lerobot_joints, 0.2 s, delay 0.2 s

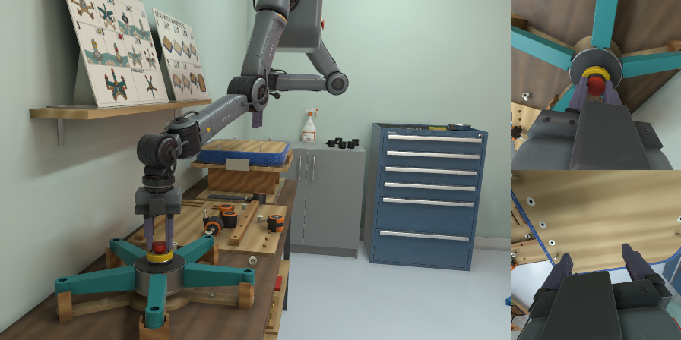R joints -43 16 -2 141 59 -102 -45, 170 -330 312, 0 0 -100, 0 -100 0, 94. L joints 8 18 65 56 -2 -76 41, 238 691 128, 0 0 -100, 96 26 0, 32. Torso joints 662. Base. Camera -98 1544 474, 14 -97 -19, -99 -15 3
{"right_j1.pos": -43.4, "right_j2.pos": 15.8, "right_j3.pos": -2.2, "right_j4.pos": 140.9, "right_j5.pos": 58.5, "right_j6.pos": -101.7, "right_j7.pos": -45.4, "right_grip.pos": 100, "left_j1.pos": 8.0, "left_j2.pos": 18.2, "left_j3.pos": 64.8, "left_j4.pos": 55.9, "left_j5.pos": -2.0, "left_j6.pos": -75.8, "left_j7.pos": 41.0, "left_grip.pos": 34, "t1.pos": 661.5, "forward.pos": 0.0, "left.pos": 0.0, "turn_left.pos": 0.0}

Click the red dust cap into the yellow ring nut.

{"right_j1.pos": -43.4, "right_j2.pos": 15.8, "right_j3.pos": -2.2, "right_j4.pos": 140.9, "right_j5.pos": 58.5, "right_j6.pos": -101.6, "right_j7.pos": -45.4, "right_grip.pos": 100, "left_j1.pos": 8.1, "left_j2.pos": 18.4, "left_j3.pos": 64.7, "left_j4.pos": 54.8, "left_j5.pos": -1.9, "left_j6.pos": -74.9, "left_j7.pos": 41.0, "left_grip.pos": 0, "t1.pos": 661.5, "forward.pos": 0.0, "left.pos": 0.0, "turn_left.pos": 0.0}
